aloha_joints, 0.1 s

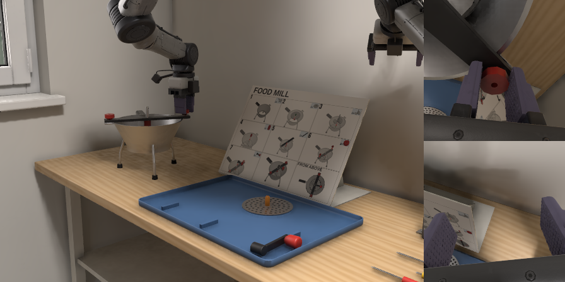R joints -2 16 -34 138 -15 -90 34, 385 -132 377, 72 -1 -70, -1 -100 0, 94. L joints 33 46 -42 62 57 -74 82, 518 493 193, 0 0 -100, 98 -22 0, 28. Torso joints 774. Base. Camera -881 -168 447, 90 37 -23, 37 -93 0
[0.569, 0.800, -0.727, 1.079, 1.004, -1.290, 1.423, 0.30, -0.030, 0.272, -0.586, 2.410, -0.267, -1.580, 0.593, 1.00, 0.774, 0.000, 0.000, 0.000]

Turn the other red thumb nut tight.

[0.591, 0.814, -0.783, 1.075, 1.037, -1.268, 0.964, 0.17, -0.030, 0.272, -0.586, 2.411, -0.267, -1.581, 0.592, 1.00, 0.774, 0.000, 0.000, 0.000]
